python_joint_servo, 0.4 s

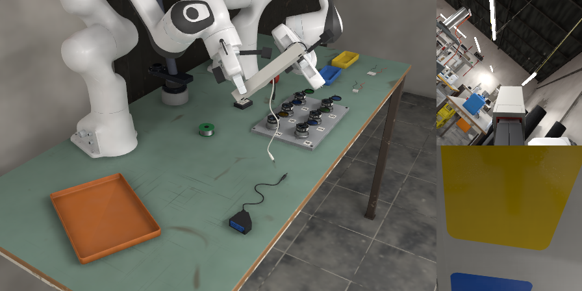R joints 7 -23 2 160 -71 17 37, 485 -273 1136, 62 -19 -76, 41 -74 53, 64. L joints 25 22 12 123 149 82 61, 554 -125 1202, 34 -84 41, -75 2 66, 20. Camera 1097 -1201 1659, -51 68 -53, 80 60 0
right.servo_j([0.125, -0.406, 0.027, 2.792, -1.242, 0.294, 0.645])
right.gripper.move(0.064)
left.servo_j([0.441, 0.381, 0.209, 2.146, 2.604, 1.424, 1.071])
left.gripper.move(0.020)

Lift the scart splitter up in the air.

right.servo_j([0.132, -0.405, 0.037, 2.793, -1.258, 0.304, 0.618])
right.gripper.move(0.050)
left.servo_j([0.454, 0.396, 0.198, 2.124, 2.592, 1.439, 1.073])
left.gripper.move(0.000)
